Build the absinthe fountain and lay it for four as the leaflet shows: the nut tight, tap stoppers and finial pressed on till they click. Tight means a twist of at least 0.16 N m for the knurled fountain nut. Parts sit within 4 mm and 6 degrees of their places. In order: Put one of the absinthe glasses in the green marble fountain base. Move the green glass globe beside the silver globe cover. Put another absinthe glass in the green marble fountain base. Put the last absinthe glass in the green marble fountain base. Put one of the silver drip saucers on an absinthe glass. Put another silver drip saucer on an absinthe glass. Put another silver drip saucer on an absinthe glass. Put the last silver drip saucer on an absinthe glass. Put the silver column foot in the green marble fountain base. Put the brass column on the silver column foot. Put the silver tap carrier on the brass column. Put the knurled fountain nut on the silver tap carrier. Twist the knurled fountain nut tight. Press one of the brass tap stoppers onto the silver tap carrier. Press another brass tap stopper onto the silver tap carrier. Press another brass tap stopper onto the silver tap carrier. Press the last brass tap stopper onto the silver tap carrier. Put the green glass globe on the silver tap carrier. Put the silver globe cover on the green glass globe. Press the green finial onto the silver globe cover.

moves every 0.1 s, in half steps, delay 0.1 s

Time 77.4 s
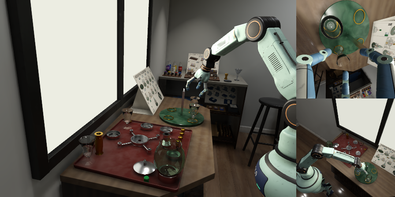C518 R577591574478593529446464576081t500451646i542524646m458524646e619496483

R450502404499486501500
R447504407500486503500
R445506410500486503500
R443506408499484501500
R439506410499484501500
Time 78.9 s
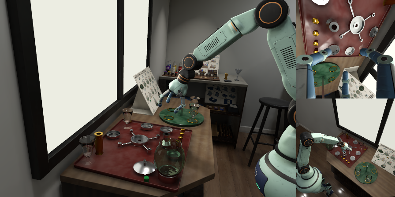C518 R526593502463591519422459548081t500451646i542524646m458524646e607485451

R420498430500484503500
R419496432500484503500
R414496433502484504500
R413496435502484504500
R412496436500484503500
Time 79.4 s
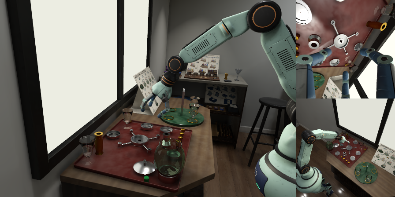C518 R504593483459590514417457536081t500451646i542524646m458524646e598489447

R410494441500486503500
R409494442502486504500t500498500i502501500m498501500
R408496444502486504500
R409498445502486504500t500497500i503501500m497502500
R408498446502486504500m498501500
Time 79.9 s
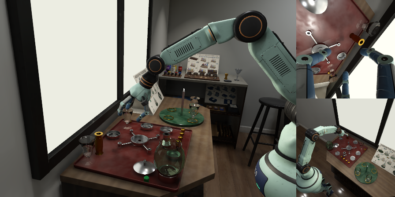C518 R480591466456589510414455524084t500450646i543525646m457525646e584498443

R406502448502488504500
R405508449501488501500
R408514452501488501500
R417522457502490504500
R430526464502492504500
